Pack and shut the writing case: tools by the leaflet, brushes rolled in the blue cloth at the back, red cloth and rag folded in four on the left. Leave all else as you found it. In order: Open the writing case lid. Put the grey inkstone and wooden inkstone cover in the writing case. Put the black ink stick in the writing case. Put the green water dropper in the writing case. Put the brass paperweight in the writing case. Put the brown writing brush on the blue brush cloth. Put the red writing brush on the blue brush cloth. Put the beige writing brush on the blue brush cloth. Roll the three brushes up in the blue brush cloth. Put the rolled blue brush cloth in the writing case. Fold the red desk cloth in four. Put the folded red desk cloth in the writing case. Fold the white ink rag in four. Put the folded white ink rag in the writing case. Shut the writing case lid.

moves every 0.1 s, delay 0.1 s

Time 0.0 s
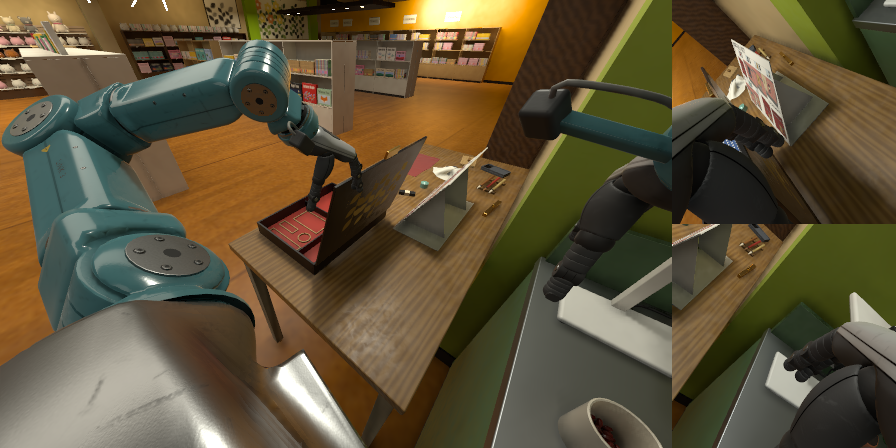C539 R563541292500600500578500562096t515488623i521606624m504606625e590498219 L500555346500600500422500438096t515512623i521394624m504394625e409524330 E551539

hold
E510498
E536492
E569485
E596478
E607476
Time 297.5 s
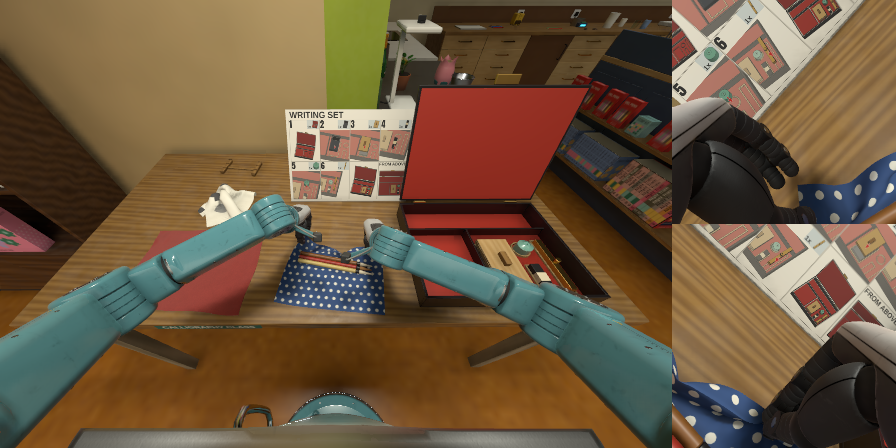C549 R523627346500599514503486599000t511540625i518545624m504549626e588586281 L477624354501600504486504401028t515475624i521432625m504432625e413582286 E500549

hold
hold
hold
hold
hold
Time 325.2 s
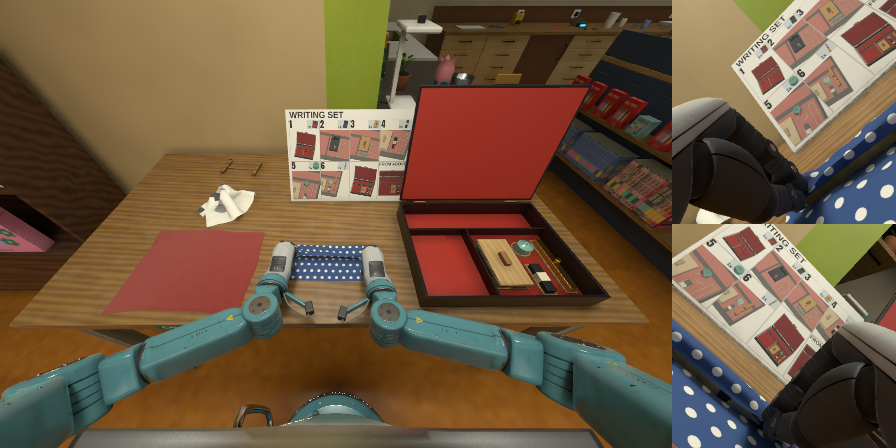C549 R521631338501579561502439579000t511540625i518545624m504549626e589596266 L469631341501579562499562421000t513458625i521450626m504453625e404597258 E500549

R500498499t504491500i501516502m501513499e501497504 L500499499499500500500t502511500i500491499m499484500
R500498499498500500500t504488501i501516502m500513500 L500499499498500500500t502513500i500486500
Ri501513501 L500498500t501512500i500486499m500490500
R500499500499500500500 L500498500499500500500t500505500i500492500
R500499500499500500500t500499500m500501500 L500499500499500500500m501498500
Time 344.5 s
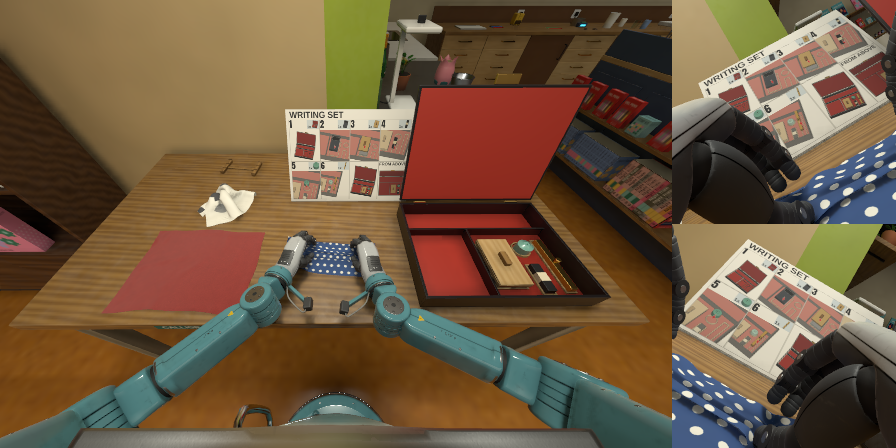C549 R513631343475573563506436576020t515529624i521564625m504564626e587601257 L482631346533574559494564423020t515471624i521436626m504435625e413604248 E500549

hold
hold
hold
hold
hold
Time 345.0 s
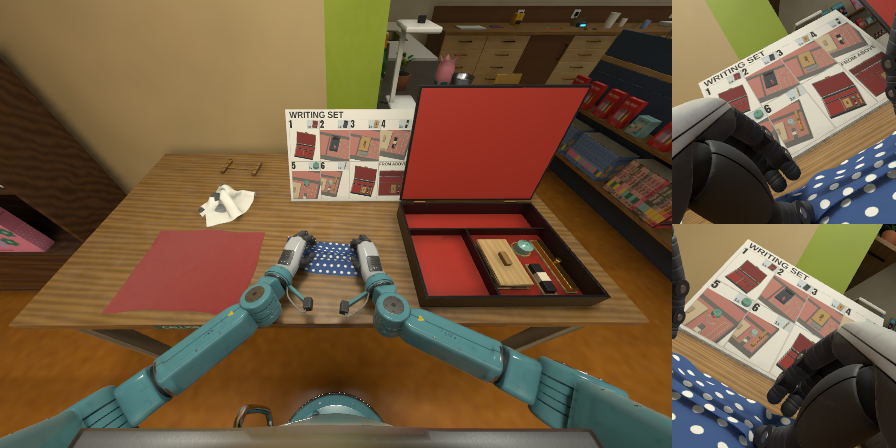C549 R513631343475573563506436576020t515529624i521564625m504564626e587601257 L482631346533574559494564423020t515471624i521436626m504435625e413604248 E500549

hold
hold
hold
hold
hold
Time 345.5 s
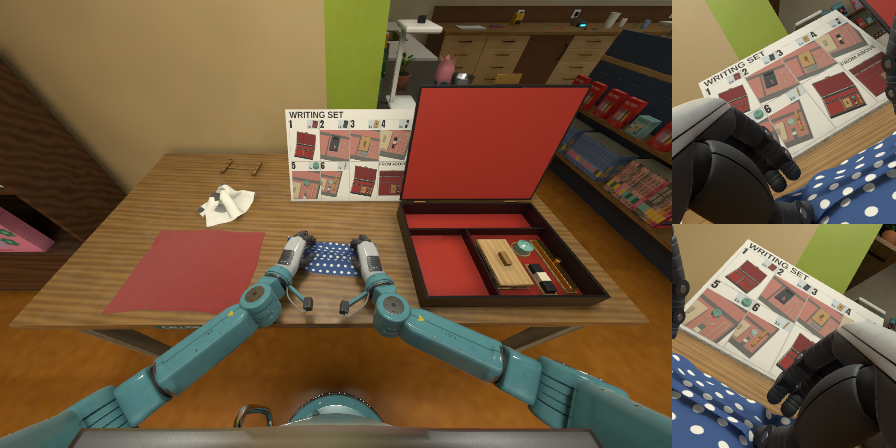C549 R513631343475573563506436576020t515529624i521564625m504564626e587601257 L482631346533574559494564423020t515471624i521436626m504435625e413604248 E500549

hold
hold
hold
hold
hold
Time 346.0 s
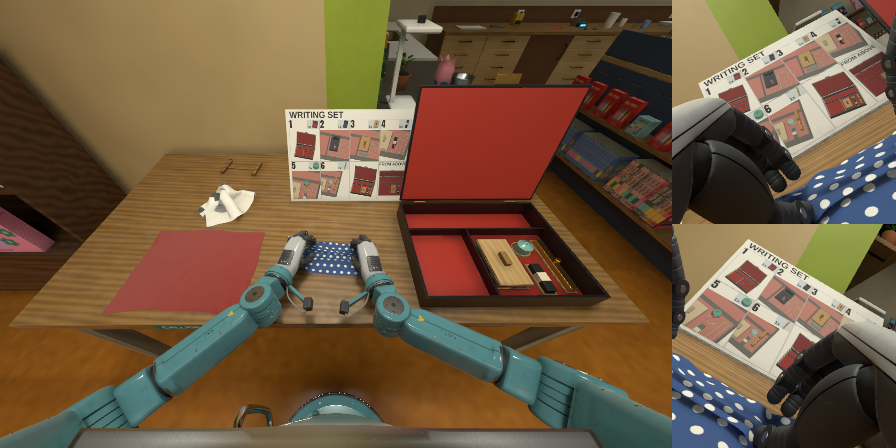C549 R513631343475573563506436576020t515529624i521564625m504564626e587601257 L482631346533574559494564423020t515471624i521436626m504435625e413604248 E500549

hold
hold
hold
hold
hold
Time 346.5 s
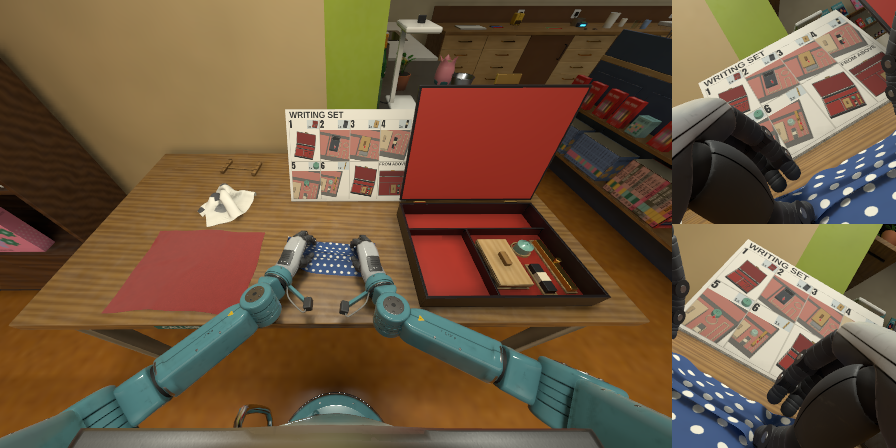C549 R513631343475573563506436576020t515529624i521564625m504564626e587601257 L482631346533574559494564423020t515471624i521436626m504435625e413604248 E500549

hold
hold
hold
hold
hold
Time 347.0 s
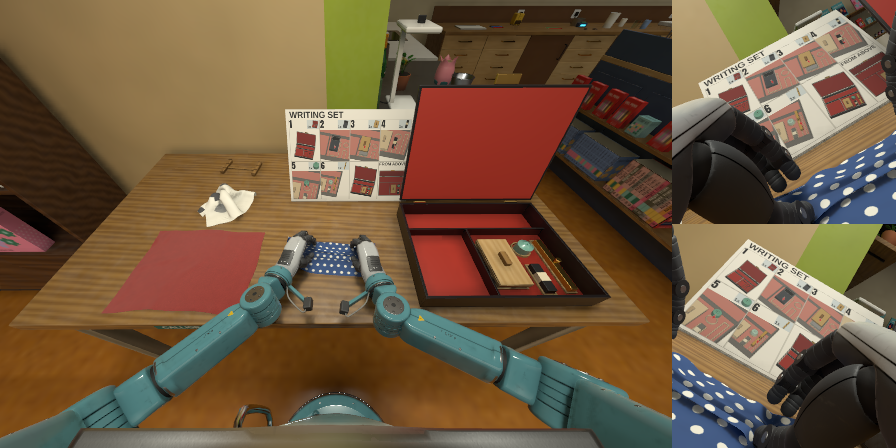C549 R513631343475573563506436576020t515529624i521564625m504564626e587601257 L482631346533574559494564423020t515471624i521436626m504435625e413604248 E500549

hold
hold
hold
hold
hold
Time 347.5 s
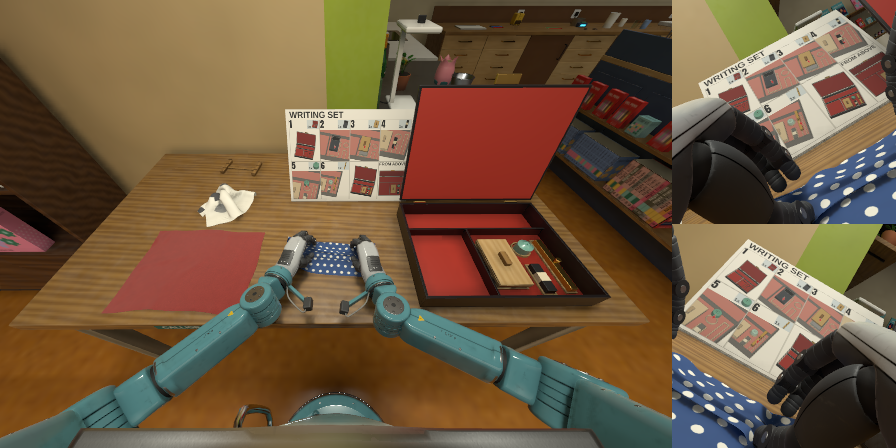C549 R513631343475573563506436576020t515529624i521564625m504564626e587601257 L482631346533574559494564423020t515471624i521436626m504435625e413604248 E500549

hold
hold
hold
hold
hold
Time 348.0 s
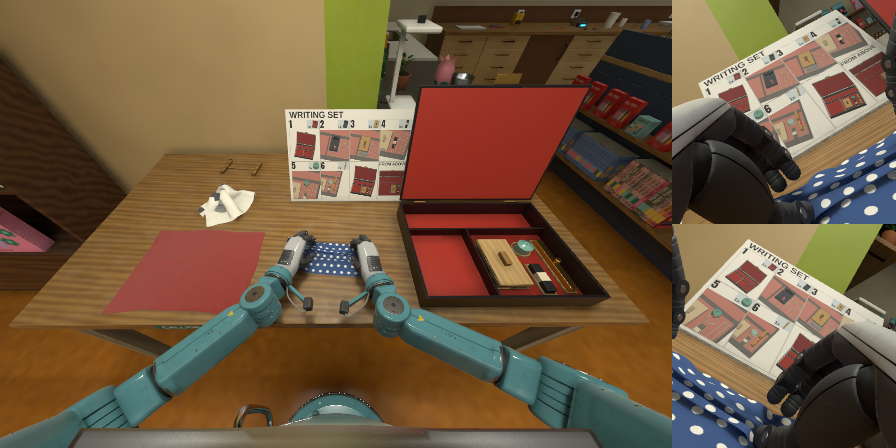C549 R513631343475573563506436576020t515529624i521564625m504564626e587601257 L482631346533574559494564423020t515471624i521436626m504435625e413604248 E500549

hold
hold
hold
hold
hold
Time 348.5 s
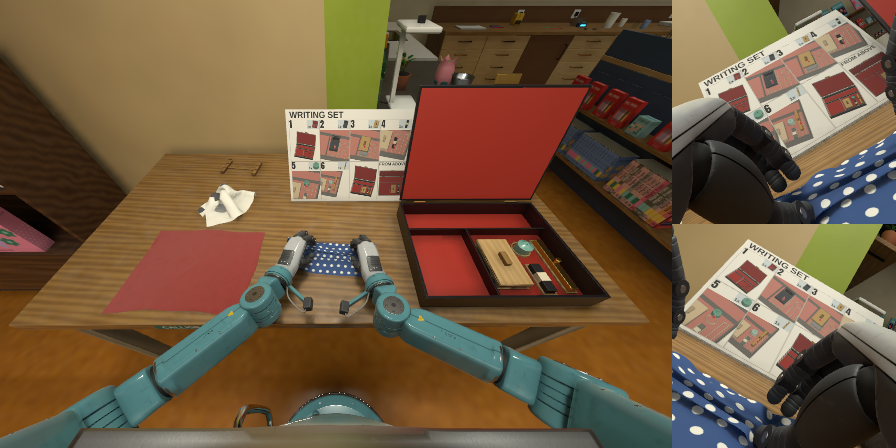C549 R513631343475573563506436576020t515529624i521564625m504564626e587601257 L482631346533574559494564423020t515471624i521436626m504435625e413604248 E500549

hold
hold
hold
hold
hold
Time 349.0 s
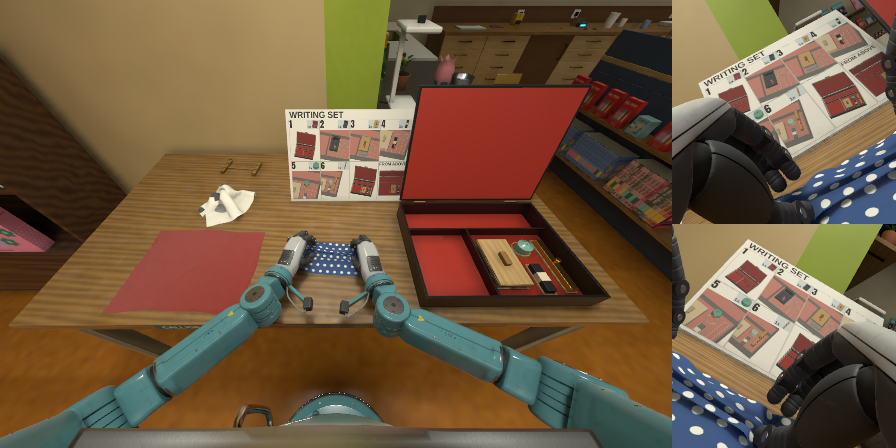C549 R513631343475573563506436576020t515529624i521564625m504564626e587601257 L482631346533574559494564423020t515471624i521436626m504435625e413604248 E500549

hold
hold
hold
hold
R500499500 L500499499
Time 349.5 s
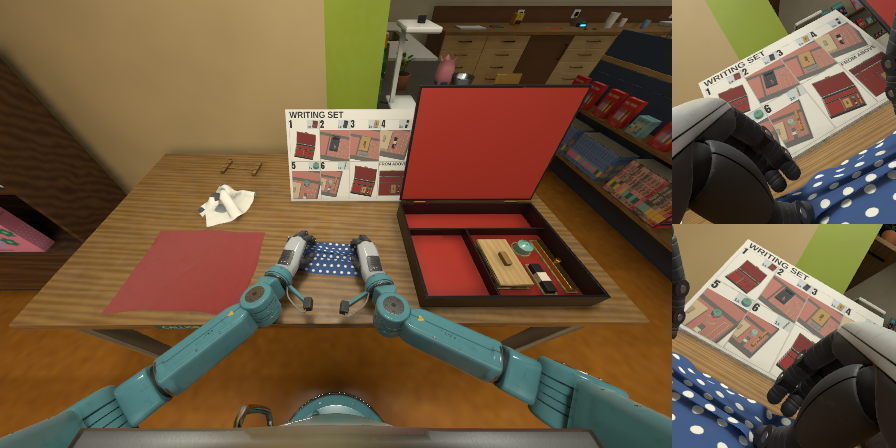C549 R513631343475573563506436576020t515529624i521564625m504564626e587601257 L482631346533574559494564423020t515471624i521436626m504435625e413604248 E500549

R499498500 L500497499
R498496500 L500496499
R497496500 L500495500
R498495500 L500495500500500499500
R498495500 L500495500
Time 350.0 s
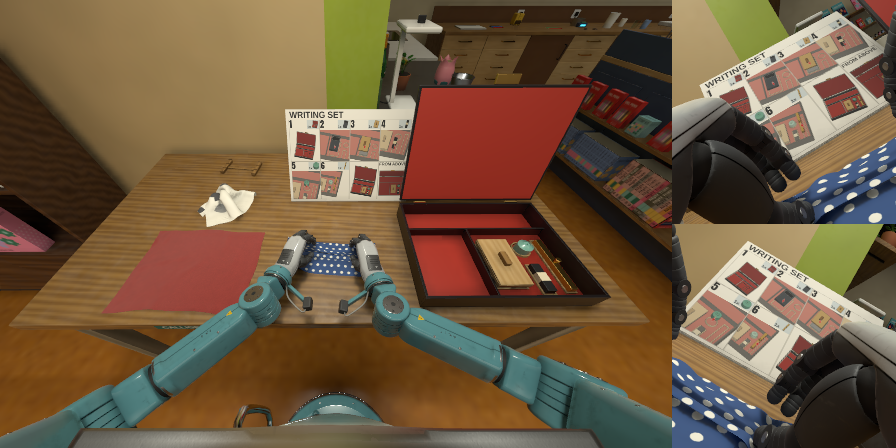C549 R513629343475573563506436576020t515529624i521564625m504564626e586601258 L482629345533574559494564423020t515471624i521436626m504435625e412604248 E500549

R499495500 L500495501501500500500
R499495501e501498504 L500495502
R500495503501500499500e501497505 L500496503501500500500
R500496503 L500497503
R500498504501500500500 L500498504501500500500
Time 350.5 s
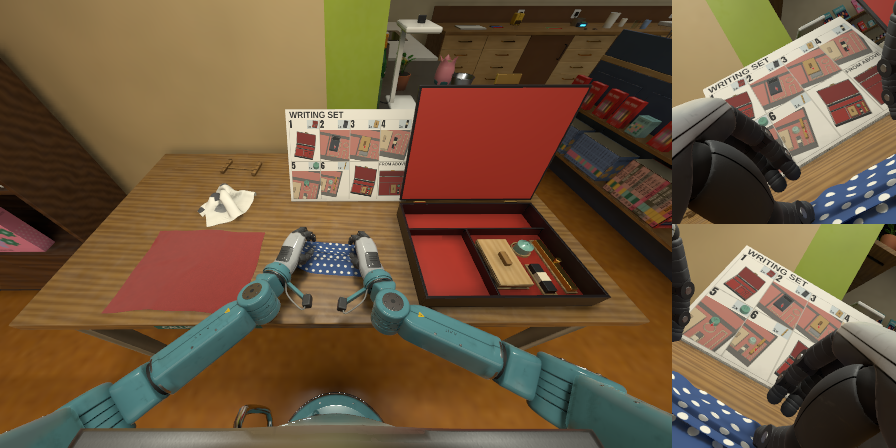C549 R512627344475573564505435576020t515529624i521564625m504564626e587600259 L482627346534573560495565424020t515471624i521436626m504435625e411603249 E500549

R500499505502500500500 L500499505
R500501505502500500500 L500501505502500500500
R500503504 L500503505
R500503503 L500504503
R500504502 L500504501
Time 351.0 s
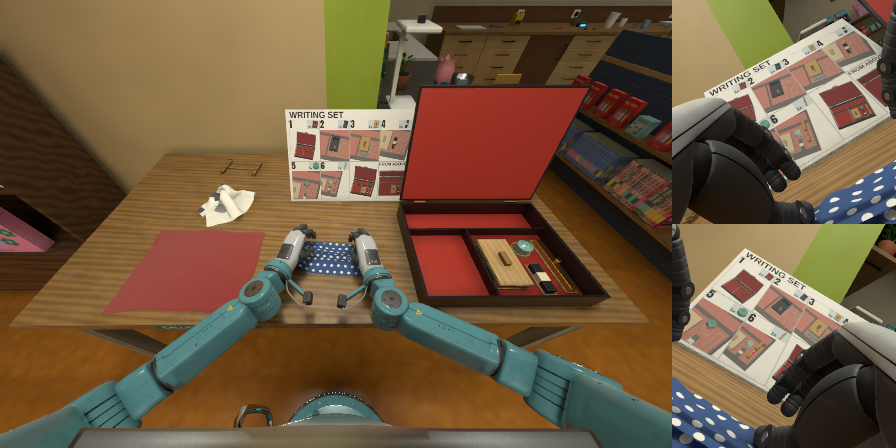C549 R512627346475571565505433574020t515529624i521564625m504564626e586600260 L482627349534571561494567426020t515471624i521436626m504435625e413604250 E500549

R500504501 L500504500
R500503500
L500501500
hold
hold
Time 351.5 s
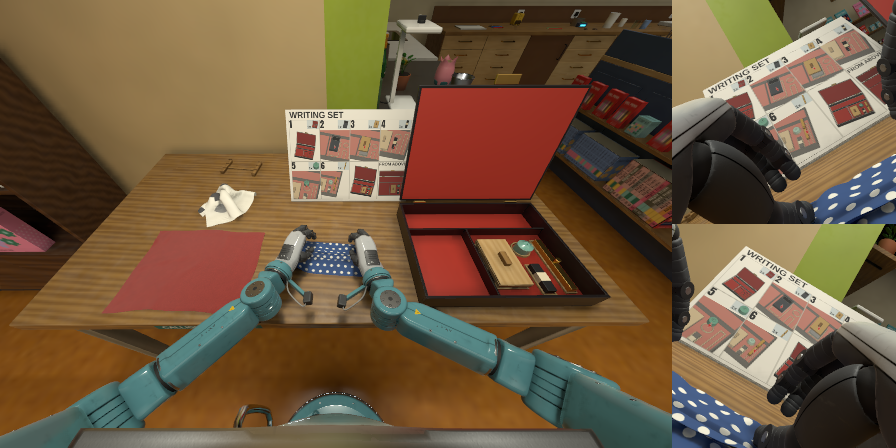C549 R512628347475571566505433574019t515529624i521564625m504564626e585601260 L482628349534571562494567426020t515471624i521436626m504435625e414604249 E500549

hold
hold
hold
hold
Rt499499501
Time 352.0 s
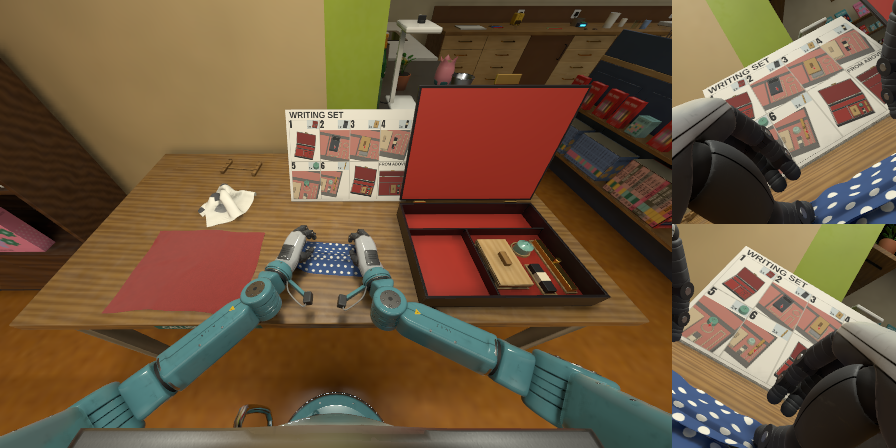C549 R512628347475571565505434575019t515530624i521564625m504564626e585601260 L482628349534571561495567426020t515471624i521436626m504435625e414604249 E500549

hold
hold
hold
hold
hold
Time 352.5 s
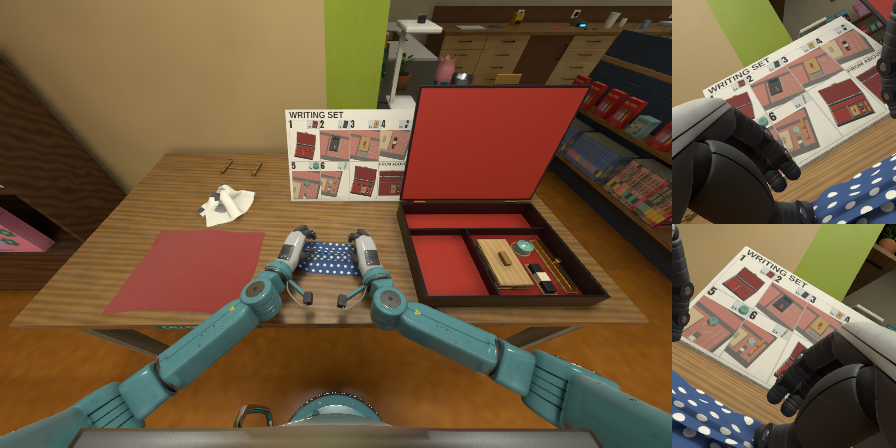C549 R512628347475571565505434575019t515530625i521564625m504564626e585601260 L482628349534571562495567426020t515471624i521436626m504435625e414604249 E500549

Rt500498500
hold
Rt500497500
hold
hold
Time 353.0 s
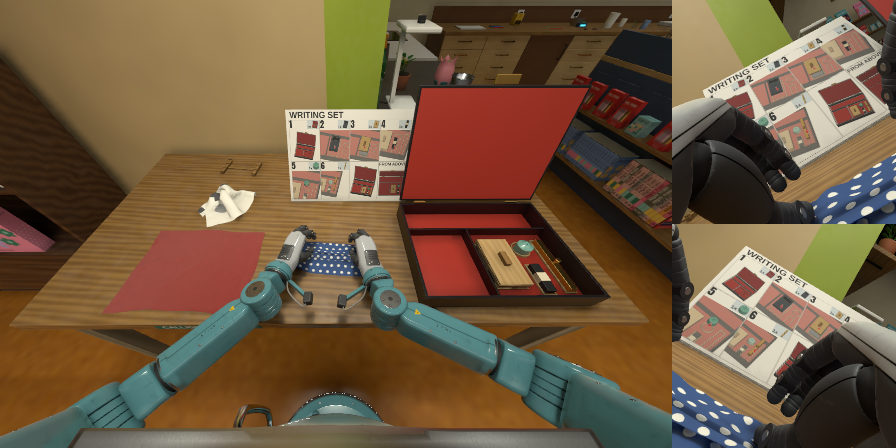C549 R512628347475571565505434575019t515530624i521564625m504564626e585601260 L482628349534571562494567426020t515471624i521436626m504435625e414604249 E500549

hold
hold
hold
hold
Rt499497500
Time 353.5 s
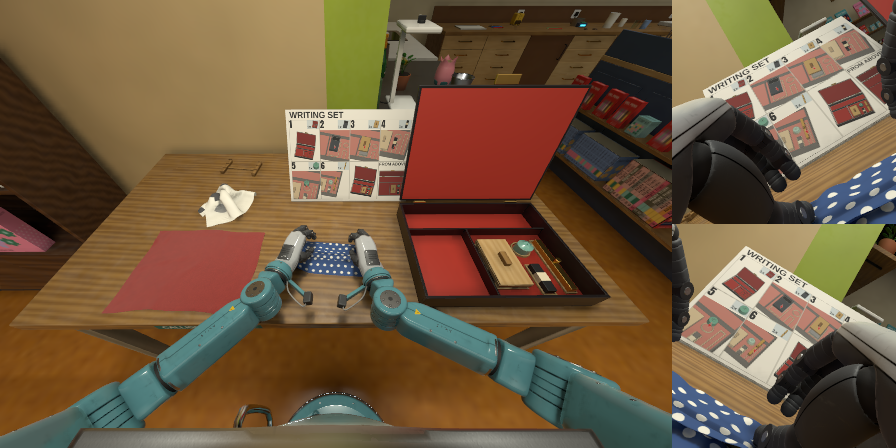C549 R512628347475571565505434575019t515530624i521564625m504564626e585601260 L482628349534571562494567426020t515471624i521436626m504435625e414604249 E500549

hold
hold
hold
hold
Rt499498501
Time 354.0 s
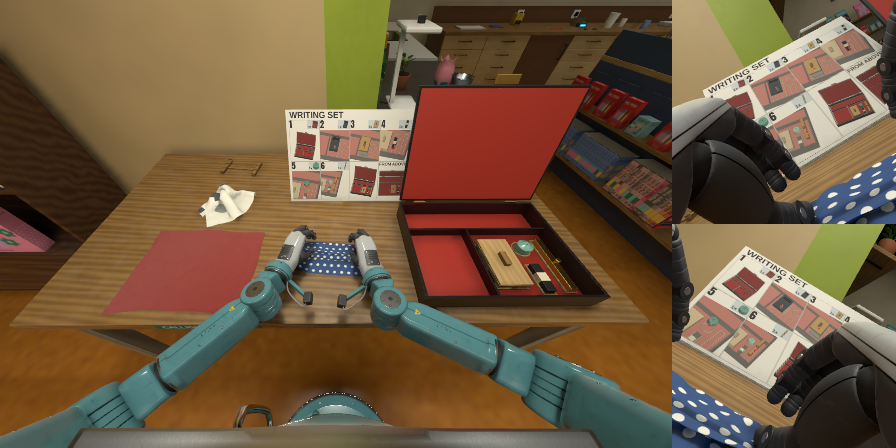C549 R512628347475571565505434575020t515529624i521564625m504564626e585601260 L482628349534571562495567426020t515471624i521436626m504435625e414604249 E500549

hold
hold
hold
hold
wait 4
R500501500 L500501501
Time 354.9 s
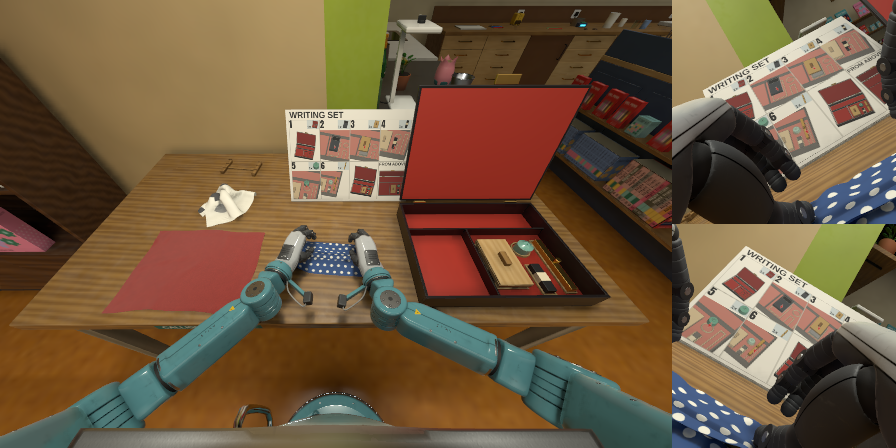C549 R512628347475571565505434575019t515530624i521564625m504564626e585601260 L482628349534571562495567426020t515471624i521436626m504435625e414604249 E500549

R500502500 L500502501
R500503501
R500503501t499496501 L500502500
hold
Lt499501501
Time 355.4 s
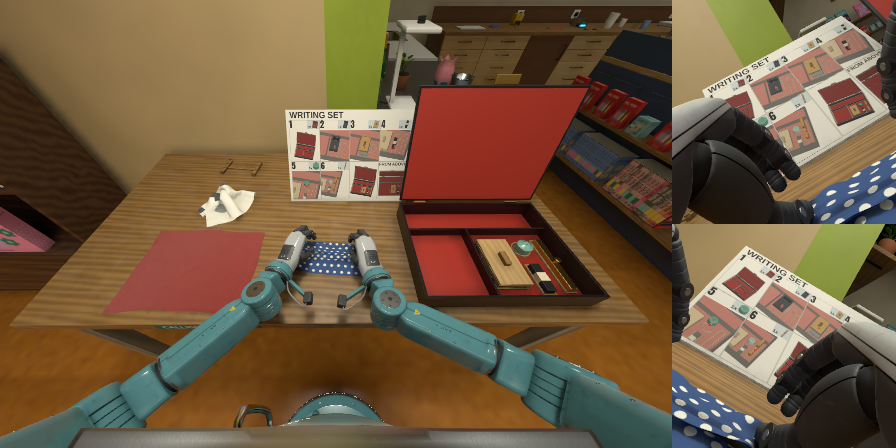C549 R512628347475571566505433574018t515531624i521564625m504564626e585601260 L482629349534571562495567426019t516469624i521436626m504435625e414605249 E500549

Rt499494501 Lt499502501
L500501501
Rt499493501 Lt499503501
hold
R500502501t499493501 L500501502t499504501
R500502502t499493501 L500501503
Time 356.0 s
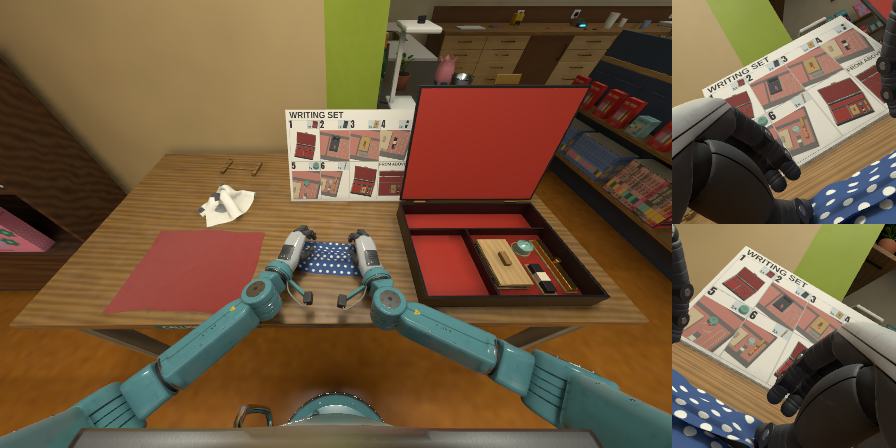C549 R512628347475571566505433574018t515531624i521564625m504564626e585601260 L482629349534571561495567426018t515469624i521436626m504435625e414605249 E500549

R500502504t499492501 L501501504t499505501
R500502505 L500501504
R500502505 L500501505t499505501
R500502505 L500501505t499506501
R500502504 L500501505
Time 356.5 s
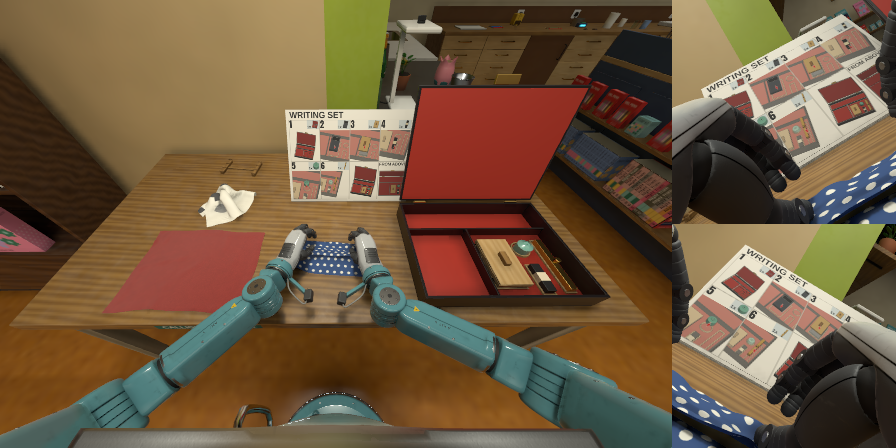C549 R512628348475571566505433574019t515530624i521564625m504564626e585600261 L482629351534571561495567426018t515469624i521436626m504435625e415604251 E500549

R499502504 L500501505
R499502505 L500502505t499505500
R500502505 L500502505
R500501505 L500501505t499505500
R500501505t500494501 L500501505
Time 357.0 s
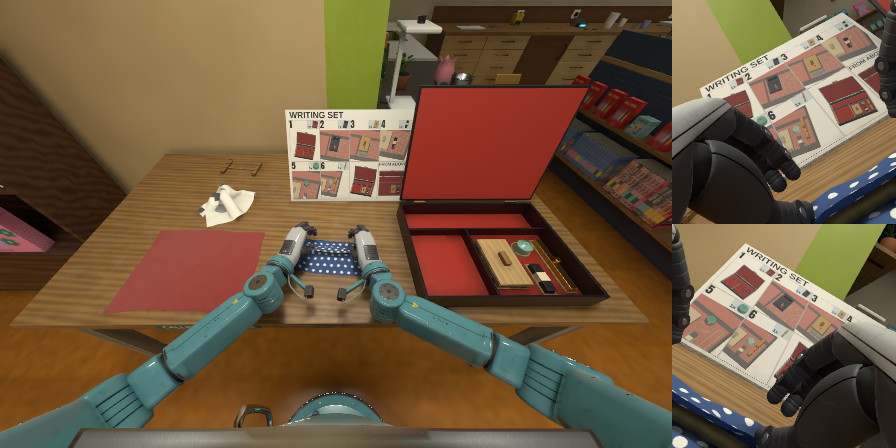C549 R512628351475571566505433574020t515529624i521564625m504564626e584600262 L482629353534571561494567426020t515470624i521436626m504435625e416604252 E500549

R499501504 L500501504
R499502503t500495501 L500502503
Rt500496501 L500502503e500499502
R500502502 Lt500504501e499499502
hold
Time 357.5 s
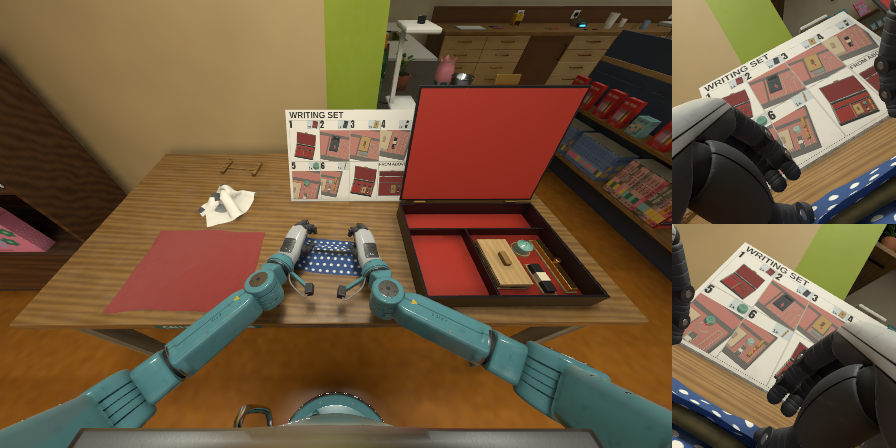C549 R512628352475571566505433574021t515528625i521564625m504564626e583600263 L482629355534571562494567426021t515471624i521436626m504435625e416604254 E500549

Rt500497501
Lt500503502
hold
Rt500497500
hold
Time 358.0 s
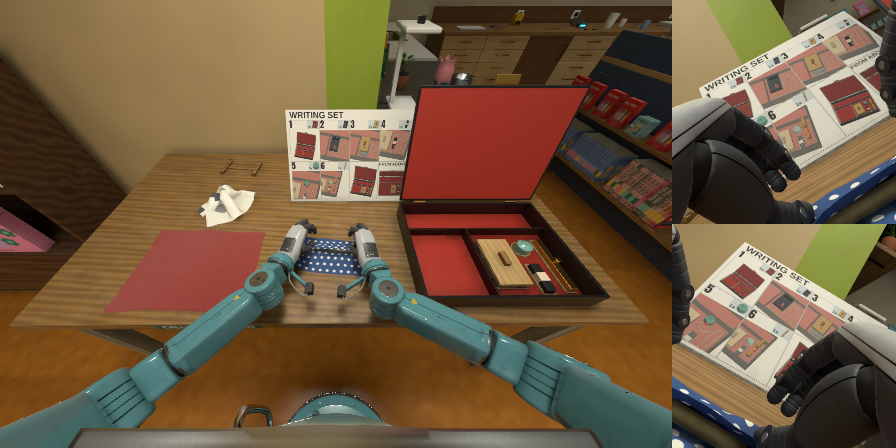C549 R512628352475571566505433574020t515528625i521564625m504564626e583600263 L482629355534571562495567426020t515470625i521436626m504435625e416604254 E500549

hold
Lt500505500
hold
Rt500498501
L500501500
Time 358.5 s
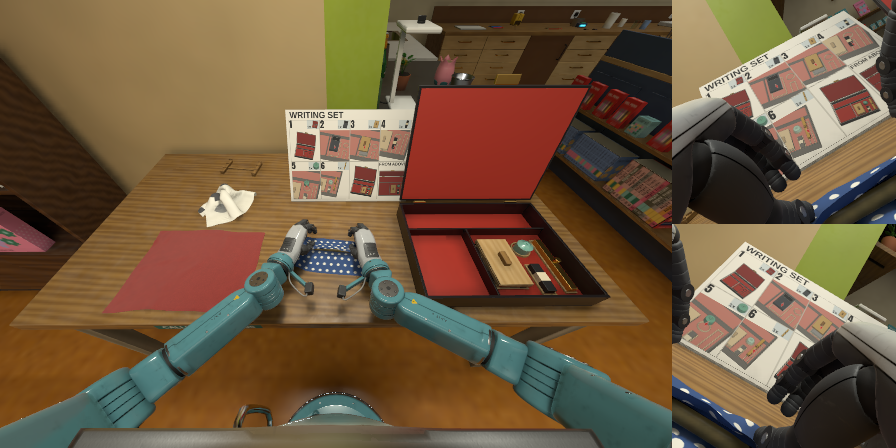C549 R512628352475571566505433574021t515528624i521564625m504564626e583600263 L482629355534571562494567426020t515471625i521436626m504435625e416604254 E500549

hold
Lt499503500
hold
Rt500498500
Lt499502500
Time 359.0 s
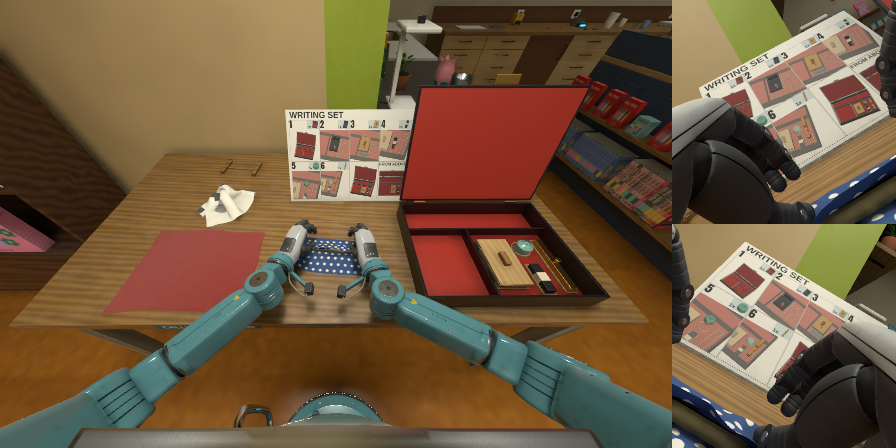C549 R512628352475571565505433574020t515529625i521564625m504564626e583600263 L482629355534571561495567426021t515472624i521436626m504435625e416604254 E500549

R500497500 L500497500
R500493500 L500492500
R500488499t500499500e504497504 L500488498t500500501
R500485496500501500500t500501500e505497503 L500486496t500498500
R500487491499501499500t500502500e505498499 L498487491499499501500
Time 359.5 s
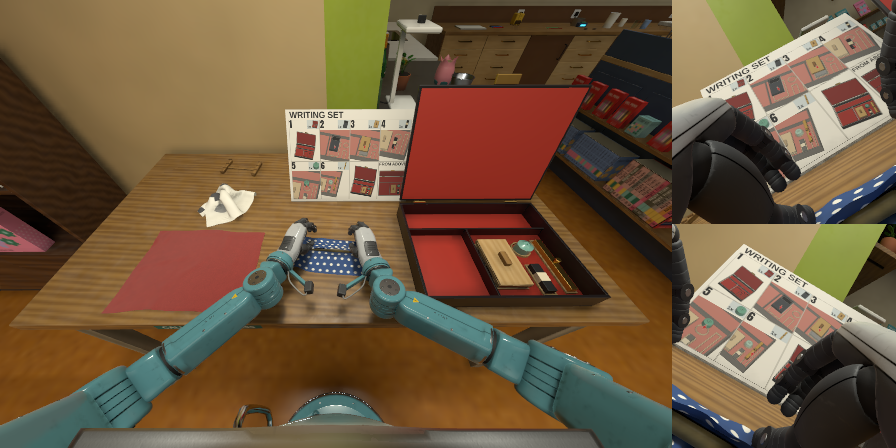C549 R512626352475571565505434575022t515527625i521564625m504564626e584599263 L482626354534571561494567426023t515474624i521436626m504435625e414603254 E500549

R501491486499502498500e505500495 L496490486499498502500
R502495482499502498500 L495494482499498502500t500499500
R502497480 L495495481499499502500
R502497481498501499500 L495497481498499501500
R501498481498501498500 L495498482498498502500
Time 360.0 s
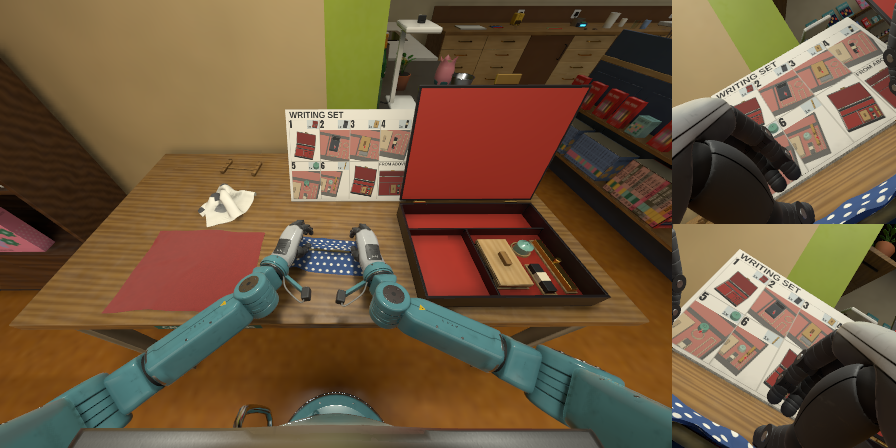C549 R513621344479573565506435575020t515529625i521564625m504564626e587600260 L480621347530573561494565424021t515471624i521436626m504435625e409602251 E500549

R501500481498501498500 L495500481
R502502481498502498500 L495501481498499502500e491498489
R502502481498502498500 L494502481498499502500e491497490
R501503481498501498500 L495503482498499502500e493498489
R501504482498501499500 L495505482498499502500e494499488
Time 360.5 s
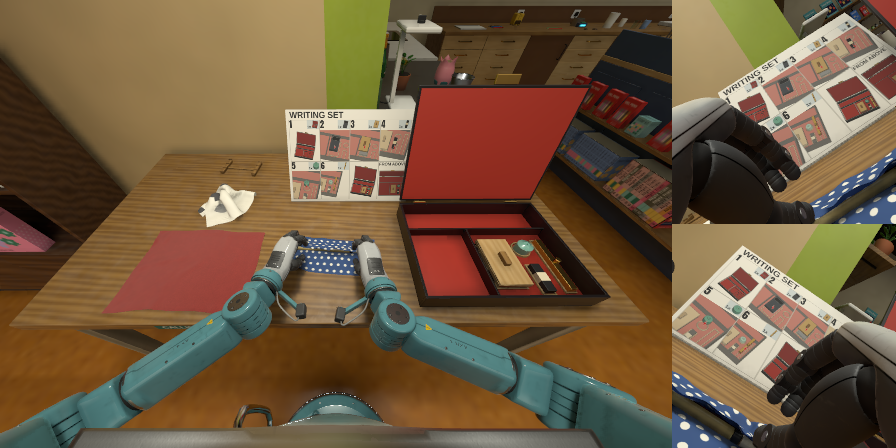C549 R514621334483576562506437578020t515529625i521564625m504564626e588601255 L477621337526576559494562422020t515471624i521436626m504435625e404601245 E500549

R501506482497502499500 L496506482498498502500e495499488
R501506484 L496506483e496499488
R501506485498501498500 L496506485498499501500e496499488
R501506488 L496506488e497500491
R500505491499501499500 L497505492499499501500
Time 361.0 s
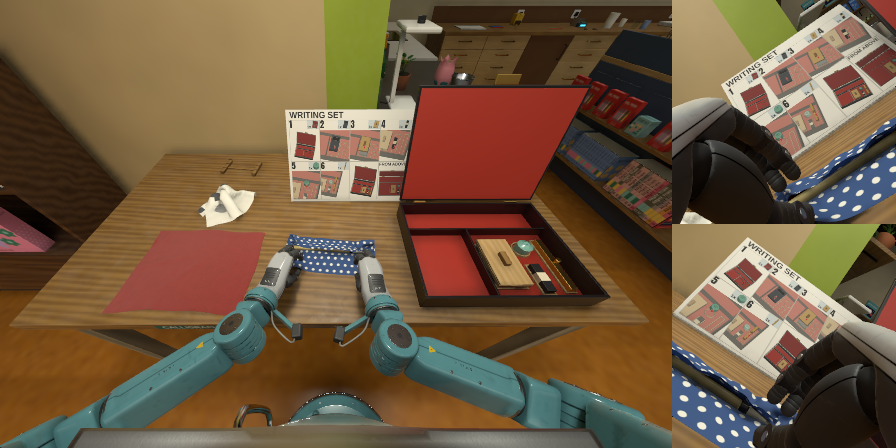C549 R514624325486579560506440580020t515529625i521564625m504564626e589603250 L475624327523579557494560420020t515471624i521436626m504435625e402600239 E500549

R500503495 L499503495
L500501498
hold
hold
L499502501
L498504501501500501500
